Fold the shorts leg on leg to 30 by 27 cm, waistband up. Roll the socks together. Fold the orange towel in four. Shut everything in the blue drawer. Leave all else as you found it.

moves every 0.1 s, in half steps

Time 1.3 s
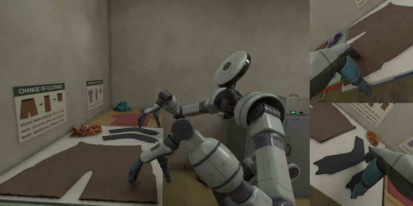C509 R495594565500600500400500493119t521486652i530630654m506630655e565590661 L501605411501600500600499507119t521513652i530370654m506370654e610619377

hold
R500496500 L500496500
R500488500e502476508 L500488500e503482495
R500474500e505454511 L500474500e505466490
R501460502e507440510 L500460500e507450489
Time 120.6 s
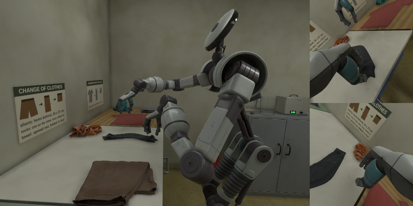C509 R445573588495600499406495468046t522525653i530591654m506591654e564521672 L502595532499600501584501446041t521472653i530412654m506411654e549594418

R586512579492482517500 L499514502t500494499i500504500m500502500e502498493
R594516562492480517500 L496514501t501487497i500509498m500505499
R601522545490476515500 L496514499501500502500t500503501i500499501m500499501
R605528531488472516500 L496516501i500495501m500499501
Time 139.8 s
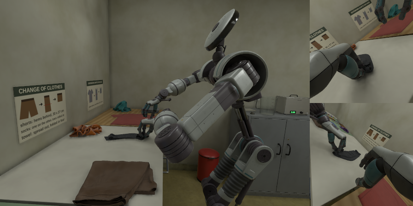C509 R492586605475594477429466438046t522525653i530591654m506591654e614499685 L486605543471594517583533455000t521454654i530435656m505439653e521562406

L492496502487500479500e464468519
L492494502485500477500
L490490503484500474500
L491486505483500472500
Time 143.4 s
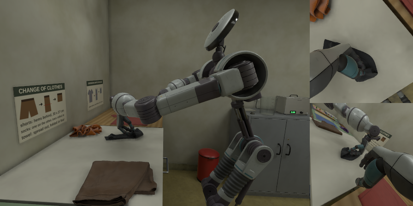C509 R492586605475594477429466438046t522525653i530591654m506591654e614499685 L465602551579558480556418486000t521453653i530435655m506439654e495542460

hold
hold
L496498499501498502500t505463483
L492496500501498504500t503476489i499516493m500501497
L490492503502498506500t501500497i500494499m499486500
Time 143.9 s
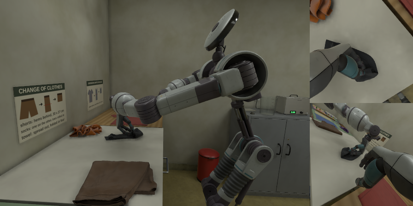C509 R492586605475594477429466438046t522525653i530591654m506591654e614499685 L463601551578559481558420486000t521452653i530435656m506437653e495541460

L490492503500500506500t500518500i500480500m499475502
L490492503500500506500t501522501i500477499m500478502
L490494503502500506500t500521502i500479499m500484501
L490496503502500508500t500508500i500492499
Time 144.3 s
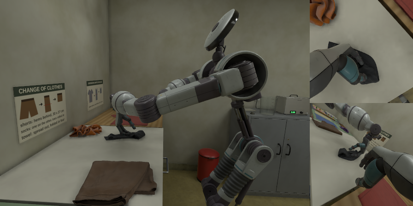C509 R492586605475594477429466438046t522525653i530591654m506591654e614499685 L461600552576563482561422486040t521473653i530411654m506414654e495540459

L490496503502500508500
L490496503502500508500t500499500m500497500
L488496503502500508500
L490496503503500510500
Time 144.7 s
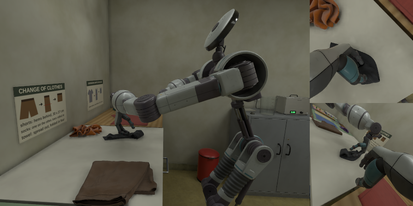C509 R492586605475594477429466438046t522525653i530591654m506591654e614499685 L459599553572567483566426484042t521473653i530411654m506410654e494539458

L490496501502500508500m500501500
L492496500502500508500
L492496500502498508500e495490491
L494498502502500508500
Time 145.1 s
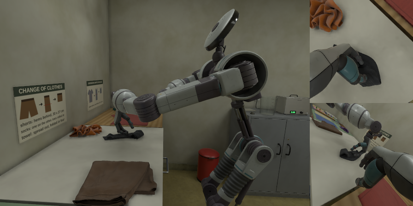C509 R492586605475594477429466438046t522525653i530591654m506591654e614499685 L457599553568571484569430484041t521473653i530411654m506411654e494538457

L494498502502500506500
L497498503502500506500
L496498501
L498498501501500504500
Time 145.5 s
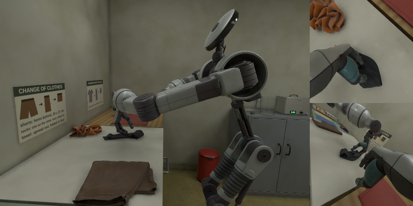C509 R492586605475594477429466438046t522525653i530591654m506591654e614499685 L456599553566574484572433483041t521473653i530411654m506411654e494537455

hold
hold
hold
L506490500502502506500t500502500i500498500m500498500
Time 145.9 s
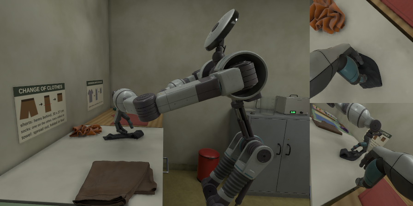C509 R492586605475594477429466438046t522525653i530591654m506591654e614499685 L456598553565575485573433483041t521473653i530411654m506411654e494537455

L511478501505504515500t500505500i500496500m500495500
L516468499506508521500
L518468499507508523500t500503500
L520474498506508527500
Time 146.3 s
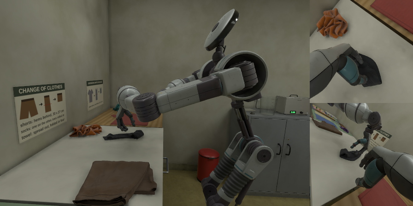C509 R492586605475594477429466438046t522525653i530591654m506591654e614499685 L459593553552584485581446477050t521477653i530407654m506407654e494536449

L522480498509508529500
L526488496509508531500
L529492493511506530500
L532496488512504532500e513504444
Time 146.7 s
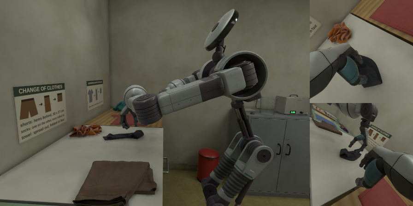C509 R492586605475594477429466438046t522525653i530591654m506591654e614499685 L463591553531594489589467469050t521477653i530407654m506406654e495536439

L533494486514504531500e514504442
L535496485512506534500
L535500485512506534500
L533502486512504534500
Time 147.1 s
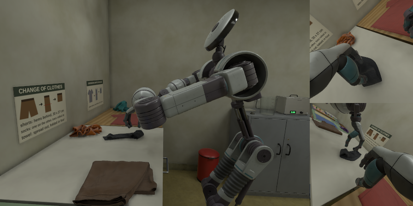C509 R492586605475594477429466438046t522525653i530591654m506591654e614499685 L469590550507600497593492464050t521477653i530407654m506406654e498538428

L533506486514502531500
L533516486513502530500
L531526486510500528500e527532465
L528534490510500526500e526534474
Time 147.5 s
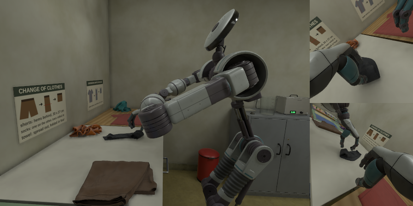C509 R492586605475594477429466438046t522525653i530591654m506591654e614499685 L475593548486599505592515464050t521477653i530407654m506406654e504544420

L521538494509500524500e527536477
L513550496507500517500e525540484
L505554496e521534492
L503542497501500502500
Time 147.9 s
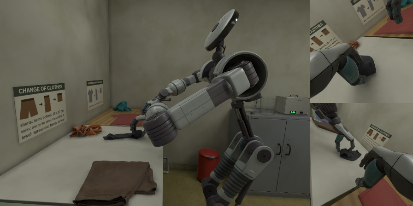C509 R492586605475594477429466438046t522525653i530591654m506591654e614499685 L477603547477597509590525465050t521477653i530407654m506406654e508551416

hold
hold
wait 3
Lt500496500i500502500m500503500
Lt500494500i500504500m500505500
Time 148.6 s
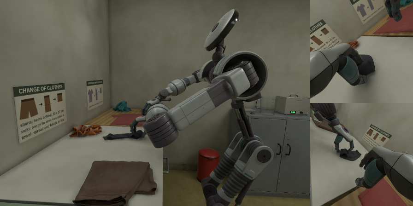C509 R492586605475594477429466438046t522525653i530591654m506591654e614499685 L477604547476597509590525465049t521477653i530408654m506407654e509552416

L498502501t500494500m500505500
Lt500495500i500504500m500505500
Lt500496500i500504500m500505500
Lt500496500m500505500
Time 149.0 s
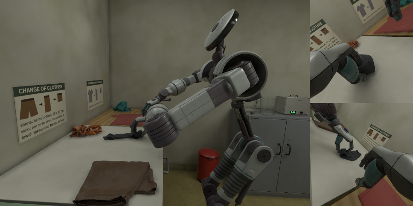C509 R492586605475594477429466438046t522525653i530591654m506591654e614499685 L476604547476597509590525465037t521470653i530413654m506413654e509552416

Lt500496500i500504501m500505500
Lt500495500m500505500
Li500504500m500505500
Lt500496500i500507500m500505500
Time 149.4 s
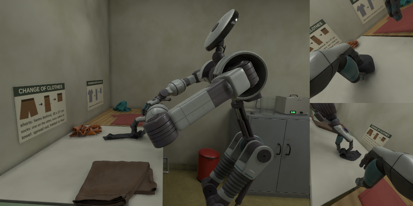C509 R492586605475594477429466438046t522525653i530591654m506591654e614499685 L477604547476597509590525465027t522465653i530417655m506419655e509552416

Lt500495500m500505500
Lt500495500i500506500m500505500
Lt500495500i500507500m500505500
Lt500495500i500507500m500505500
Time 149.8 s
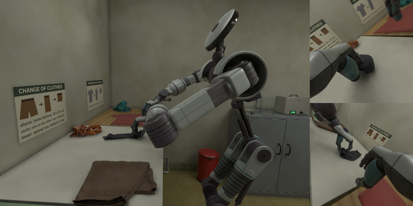C509 R492586605475594477429466438046t522525653i530591654m506591654e614499685 L477604547476597509590525465015t522460654i530424655m506425655e509552416

Lt500495500i500507500m500505500
Lt500494500i500507500m500506500
Lt500494499i500508499m500506499
Lt500492499i500509499m500506499
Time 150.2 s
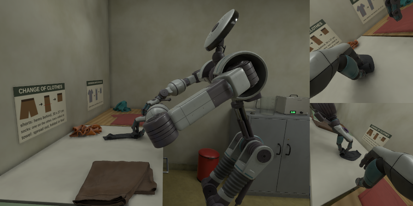C509 R492586605475594477429466438046t522525653i530591654m506591654e614499685 L477604547476597509590525465007t522457654i530430656m506430655e509552416

Lt500497499i500507499m500507499
Li500504498
Lm500507499
Lt501481495i499512496m501504497
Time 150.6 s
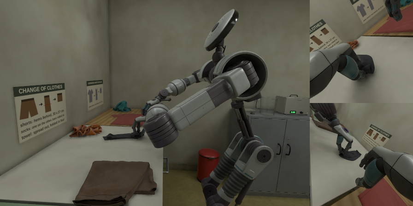C509 R492586605475594477429466438046t522525653i530591654m506591654e614499685 L477604547476597509590525465006t521461655i530435655m505435656e509552416

Lt503467489i499519492m501508495
Lt505455481i498527487m501511492
Lt505456481m501512493
hold
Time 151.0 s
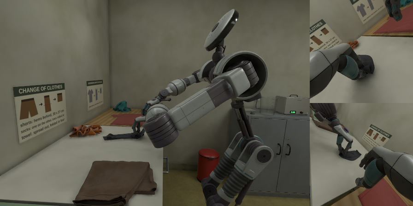C509 R492586605475594477429466438046t522525653i530591654m506591654e614499685 L477604547476597509590525465002t521458655i531436655m506436654e509552416

hold
Lm501511494
L500502500
L498502501
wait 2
L500502500
hold
L498504501
hold
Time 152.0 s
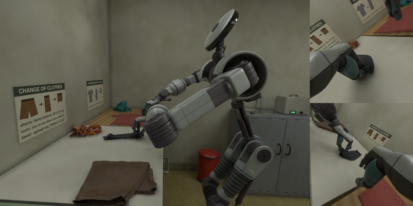C509 R492586605475594477429466438046t522525653i530591654m506591654e614499685 L476604547476597509590525465002t521458655i531436655m507436654e509553416

hold
hold
L498502501
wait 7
L499496502498500492500
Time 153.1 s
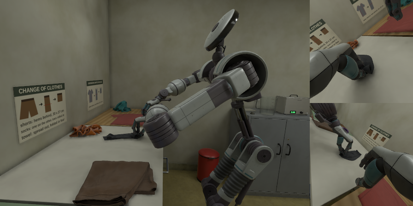C509 R492586605475594477429466438046t522525653i530591654m506591654e614499685 L476604547476597509590525465002t521458655i531436655m507436654e509553417

L497490503494500485500
L493484504492500479500
L492482502489500476500e475464516
L494480502488500474500e474462518
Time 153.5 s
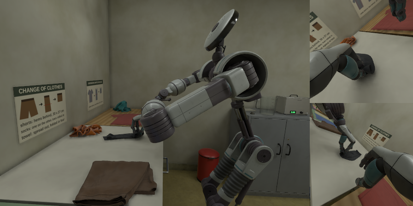C509 R492586605475594477429466438046t522525653i530591654m506591654e614499685 L476602547491600503593509464002t521458655i531436655m507436654e506548419

L493478504490500472500e475462522
L493482504488500468500
L490478503488498468500
L491478505488496466500
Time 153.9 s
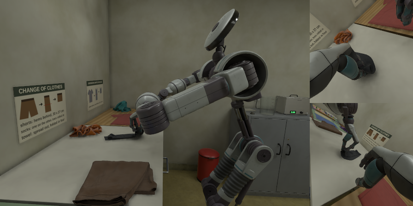C509 R492586605475594477429466438046t522525653i530591654m506591654e614499685 L475598548512599496593487465002t521458655i531436655m507436654e501542424

L488478503488494466500
L487478504488494466500
L487482504488492466500
L485486505487492464500e480480546
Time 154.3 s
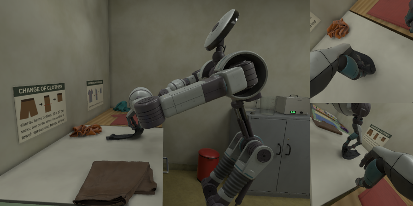C509 R492586605475594477429466438046t522525653i530591654m506591654e614499685 L474593548536593489588462471002t521459655i531436655m507436653e498538431

L483492505487492464500
L481496506488494466500
L481500506491492469500
L481504506493492471500
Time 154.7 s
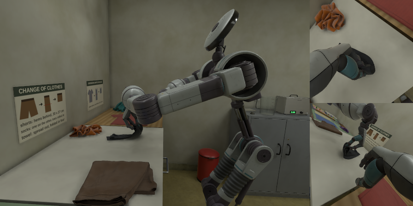C509 R492586605475594477429466438046t522525653i530591654m506591654e614499685 L471592549557581485578441479002t521459655i531437655m507437653e495536440

L480506502493492471500
L480506502492492473500
L478504504493492475500
L478504504494494479500
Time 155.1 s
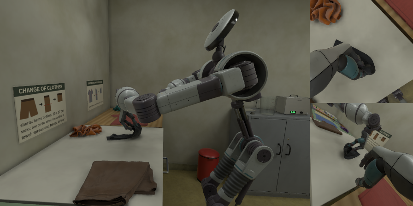C509 R492586605475594477429466438046t522525653i530591654m506591654e614499685 L468593550572567485566426486002t521459655i531437655m507437653e494537448

L482506503494496481500
L490504501497498488500
hold
hold
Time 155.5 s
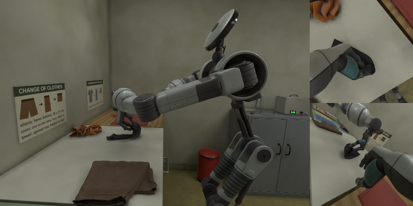C509 R492586605475594477429466438046t522525653i530591654m506591654e614499685 L466593550577562485561421488002t521459655i531437655m507437653e494537453

hold
hold
hold
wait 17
L492504500499496498500
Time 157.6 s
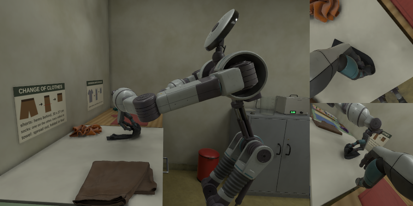C509 R492586605475594477429466438046t522525653i530591654m506591654e614499685 L466593550577562485561422488001t521458655i531437655m507437653e494537453

L484508501499494498500
L477512501500492500500
L477512501500492500500
L475514501500490500500
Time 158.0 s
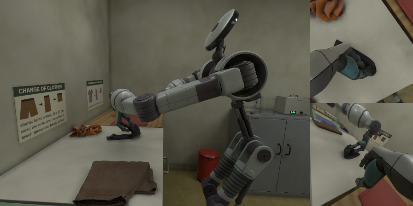C509 R492586605475594477429466438046t522525653i530591654m506591654e614499685 L462595550578561489561421492001t520458655i531437655m507437653e494538455

L475516501502490499500
L475516499501490502500e499498502
L477516499501490504500e500498500
L479514500501490504500
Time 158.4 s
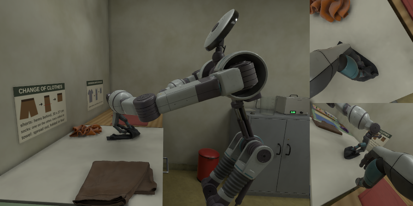C509 R492586605475594477429466438046t522525653i530591654m506591654e614499685 L456598551578563495562422496001t520458655i531437655m507437653e494538456

L481516499501490504500
L483516499499492504500
L487512498499494504500
L491506498501496502500
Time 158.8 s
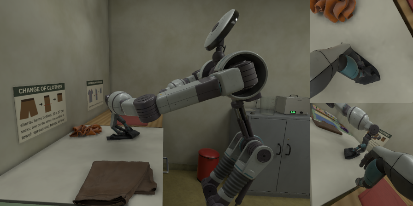C509 R492586605475594477429466438046t522525653i530591654m506591654e614499685 L453601551576564499564424499001t520458655i531437655m507437653e494539456

L498504499
hold
hold
hold
L498498501499498502500t506458482i497525488m500510495
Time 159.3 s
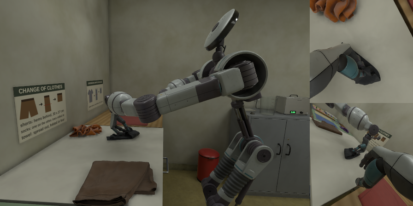C509 R492586605475594477429466438046t522525653i530591654m506591654e614499685 L453602551576564500564424499001t520458655i531437655m507437653e494539456

L496496499499498504500t504470488i498514493m500502497
L494494500500498506500t502495496i499490500m499487500
L494494500500498506500t501512499i499478500m500482501
L494492500498496509500t502517500i500478500m500482501
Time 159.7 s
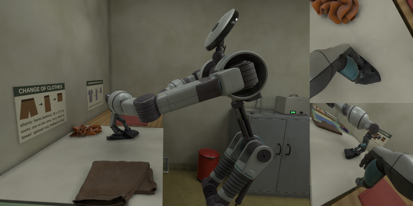C509 R492586605475594477429466438046t522525653i530591654m506591654e614499685 L452601551574568501568426501019t521461653i530423655m506422654e494538455

L493492498498496509500t501519501i500480499m500484501
L493492498499498511500t500508500i500492499m500492500
L491494498499500511500t500501500i500498500
L492494500499500511500i500502500
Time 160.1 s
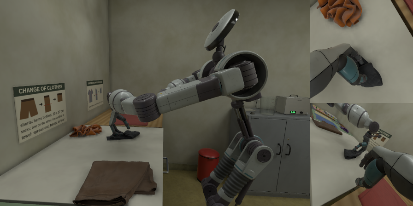C509 R492586605475594477429466438046t522525653i530591654m506591654e614499685 L450599550569572501572431502043t521474653i530410654m506411654e494537453

L492492502501500510500
L492492500501500510500
L494492500501500510500
L496494499499500511500
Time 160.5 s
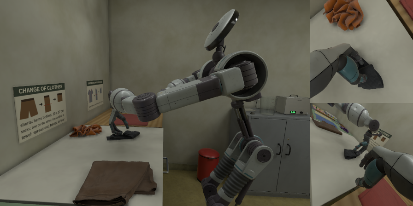C509 R492586605475594477429466438046t522525653i530591654m506591654e614499685 L449598550564577502577436502041t522472653i530412654m506411654e494536451

L494496500499500511500
L494496500500500508500
L494496500500500508500e497490490
L496496499500500508500
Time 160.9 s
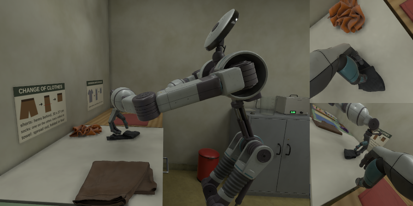C509 R492586605475594477429466438046t522525653i530591654m506591654e614499685 L447597550558582501582442502041t522472653i530412654m506411654e493535449

L498496501500500506500
hold
hold
hold
L502494499500500506500t500502500i500498500m500498500
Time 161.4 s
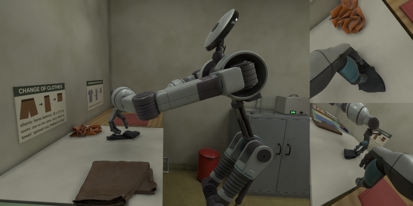C509 R492586605475594477429466438046t522525653i530591654m506591654e614499685 L447597550556583501583444502041t522472653i530412654m506411654e493534448

L504488501501502510500t500506500i500494500m500495500
L508482500500502513500t500509500i500491500m500491500
L510482499500502515500t500511500i500490500m500490500
L510482499501502516500t500511500i500489500m500489500
